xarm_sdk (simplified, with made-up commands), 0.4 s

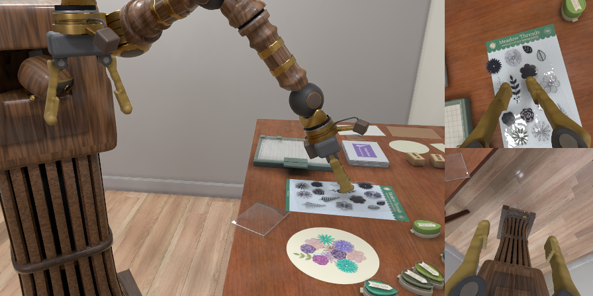R 425 56 249, 0 0 -100, 0 -100 0, 100. L 509 566 32, 29 36 -88, 79 -62 1, 28. Camera 1028 -42 412, -81 46 -37, 49 87 0
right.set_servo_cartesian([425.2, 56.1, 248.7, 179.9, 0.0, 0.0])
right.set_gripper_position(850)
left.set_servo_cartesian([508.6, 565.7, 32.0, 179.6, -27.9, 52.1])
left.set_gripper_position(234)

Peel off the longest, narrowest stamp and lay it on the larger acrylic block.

right.set_servo_cartesian([425.4, 55.8, 248.5, 180.0, 0.0, 0.0])
left.set_servo_cartesian([507.6, 575.8, 24.0, 180.4, -28.1, 56.7])
left.set_gripper_position(206)
